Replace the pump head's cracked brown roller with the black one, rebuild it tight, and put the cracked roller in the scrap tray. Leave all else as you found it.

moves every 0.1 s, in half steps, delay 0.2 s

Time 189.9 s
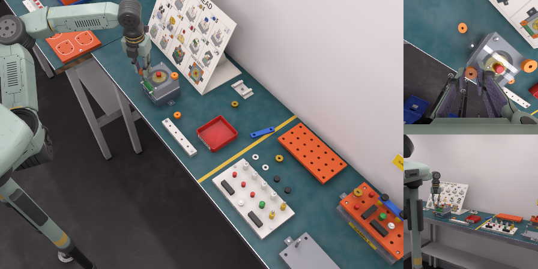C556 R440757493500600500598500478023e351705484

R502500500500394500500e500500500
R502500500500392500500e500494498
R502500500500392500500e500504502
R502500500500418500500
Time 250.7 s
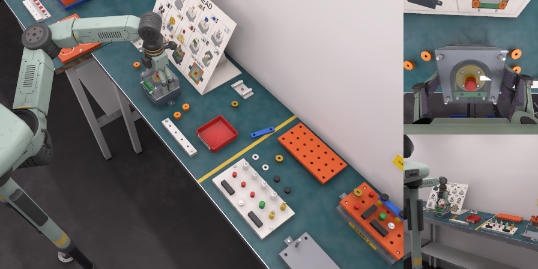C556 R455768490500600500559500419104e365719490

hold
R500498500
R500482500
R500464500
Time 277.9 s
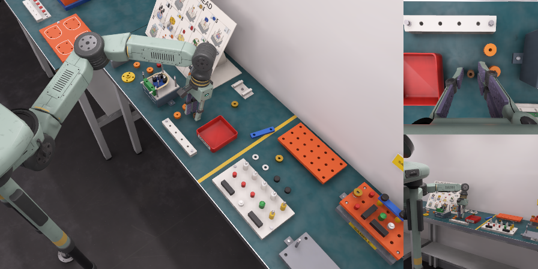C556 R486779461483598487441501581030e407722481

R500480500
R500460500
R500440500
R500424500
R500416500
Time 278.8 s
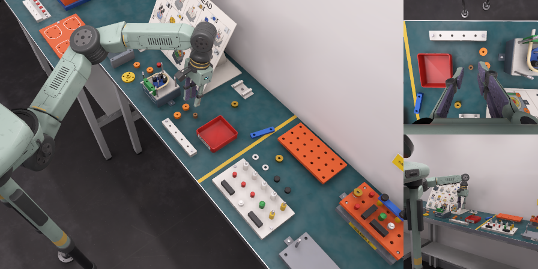C556 R486756461484598487441501581030e408711478

R500476500
hold
R500498500
hold
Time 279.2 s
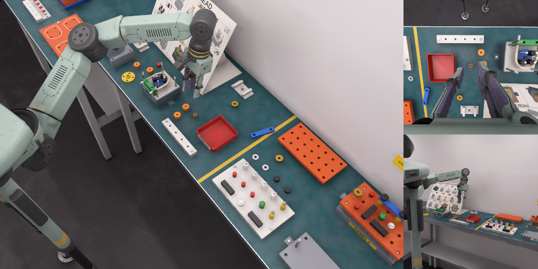C556 R486747461483598487441501581030e409707475

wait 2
B500498500
B499494500
B499491500
B498488500
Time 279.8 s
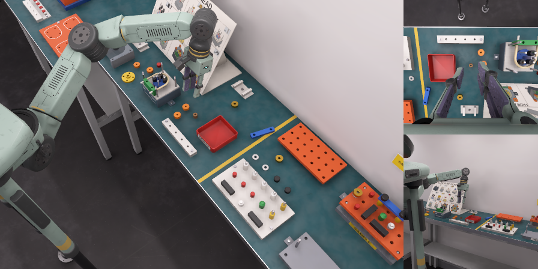C556 R486746461483598487441501581030e409707475

B498485500
B497481500
B497479500
B497476500
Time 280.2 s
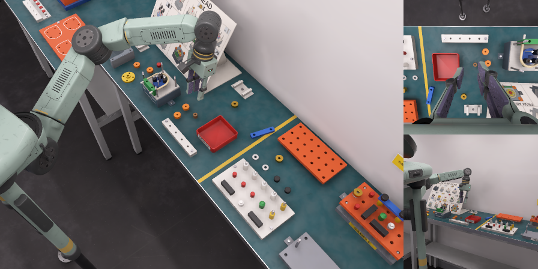C556 R490746457483598487441501581030e413707472

B496474500
B496471500
B495468500
B495466500
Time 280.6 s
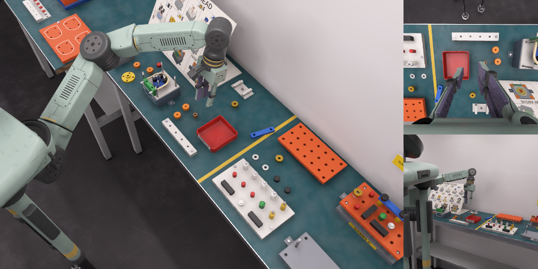C556 R498747450483598487441501581030e420707464

B495465500
B495463500
B495461500
B494459500
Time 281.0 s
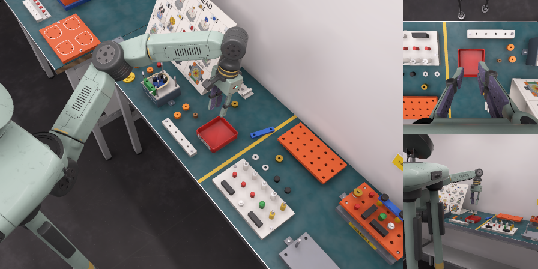C556 R508746439483598487441501581030e431707454

B494459500
B494457500
B494457500
R500500500 B494455500
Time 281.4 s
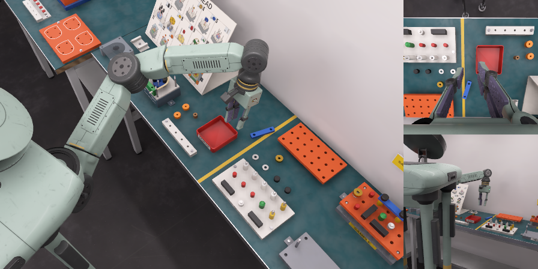C556 R521746427483598487441501581030e444707441

B494455500
B494456500
B493456500
B493456500
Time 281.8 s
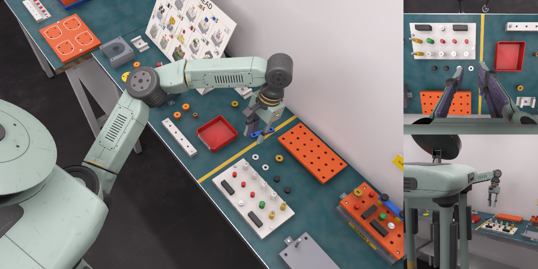C556 R536746413483598487441501581030e458707428

B494457499
B495458499
B495459500
B494460501
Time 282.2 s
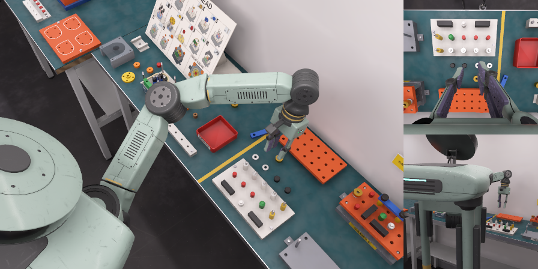C556 R550746399483598487441501581030e472707414

B494461500
B495463500
B495466500
B495469500
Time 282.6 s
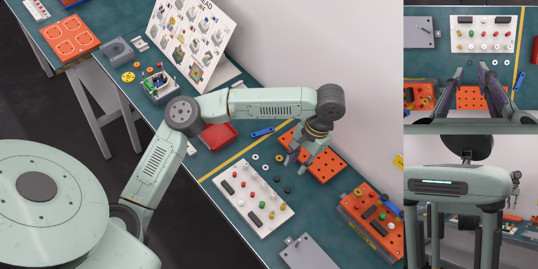C556 R563746387483598487441500581030e485707401

B496471500
B497473500
B497475500
B497478500
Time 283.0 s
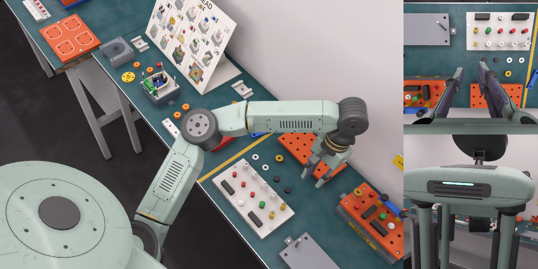C556 R573746377483598487441500581030e495707391

B497481500
B497484500
B498487500
B499490500
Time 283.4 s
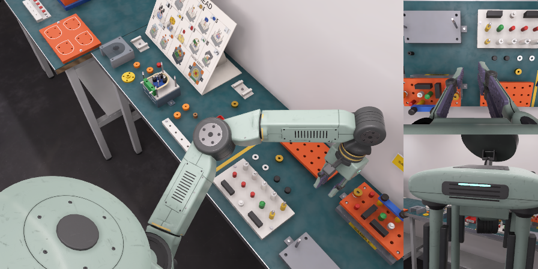C556 R580746370483598487441500581030e503707384

B499494500
B499497500
hold
hold
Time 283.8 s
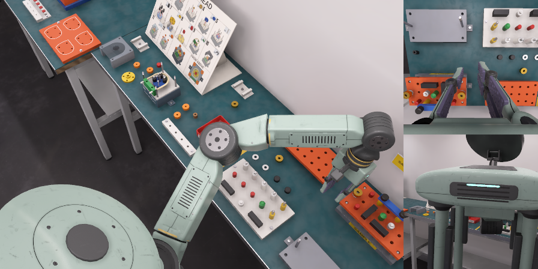C556 R584746367483598487441500581030e506707381

hold
hold
R507500483500500500496
R514500463
R525500441
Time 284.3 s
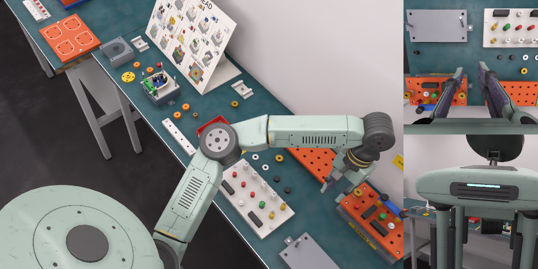C556 R583746366483598487441501581030e506707381

R534500422
R538500411
R540500406
R539500404
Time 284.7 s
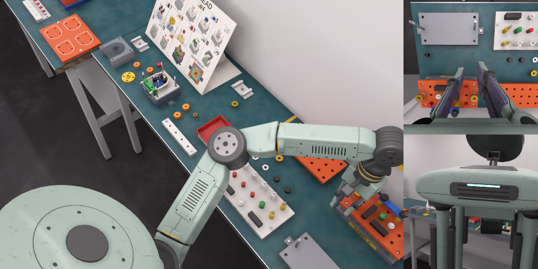C556 R589746354483598487441500581026e512707377

R541502404500500500500
R540512406
R537526413
R532550424
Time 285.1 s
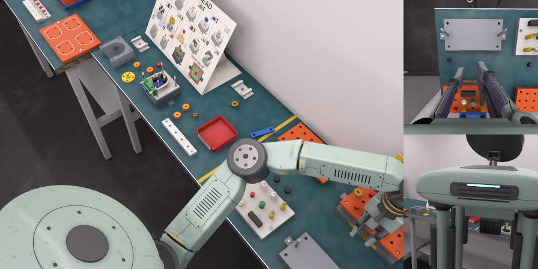C556 R598747333483598488441500581026e524707367

R525570441e527526479
R515576467
R506568487500500498500
R501552496
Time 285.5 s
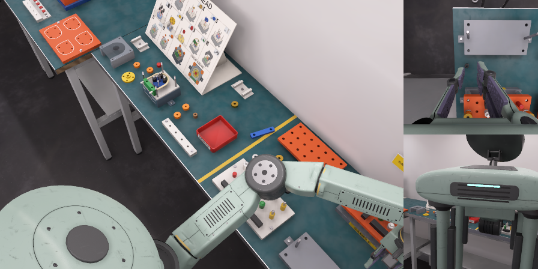C556 R605757317482598488441500581026e533711359

R500530500
R500516500
R500506502
hold
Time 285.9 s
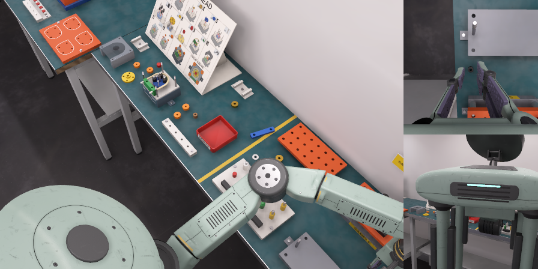C556 R606768315483598488441500581026e534716360

hold
R500500500
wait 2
R500514500
R500528498
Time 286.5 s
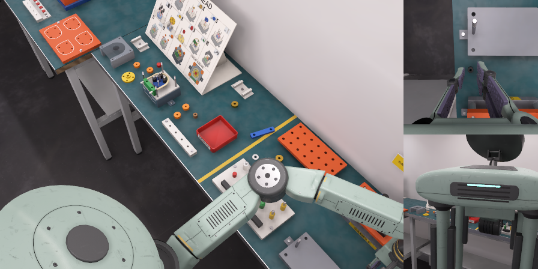C556 R606769315483598488441500581026e534717360

R500536498
R500534500
R498528500
R500520500
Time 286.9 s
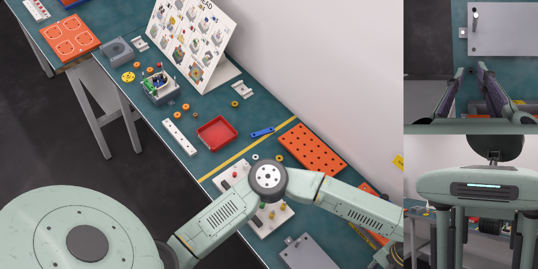C556 R606774315483598488441500581026e534719361

R500510500
hold
hold
R500500500
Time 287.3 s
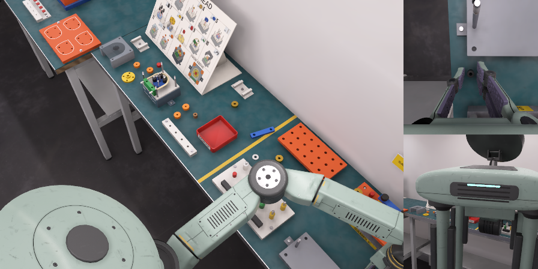C556 R606779315483598488441500581026e535721362

R500500500500500500481
hold
hold
hold
hold
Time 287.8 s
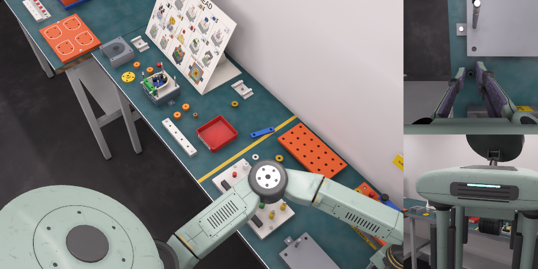C556 R605779315483598488441500581019e535721362

hold
hold
hold
R500498500
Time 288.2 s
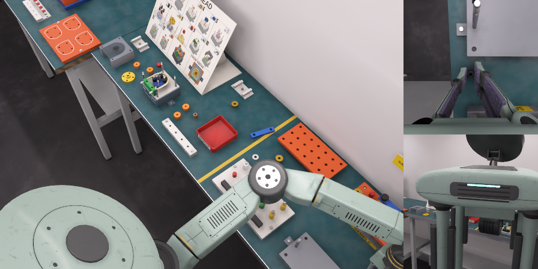C556 R605779315483598488441500581015e535721362

R500484500
R500466500
R500446500
R500434498
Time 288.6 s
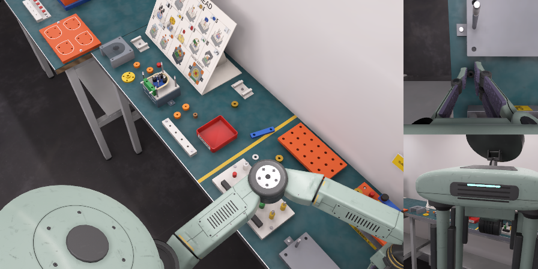C556 R605777315483598488441500581015e534721362

R500424498
R500422500
R500430500
R500438500
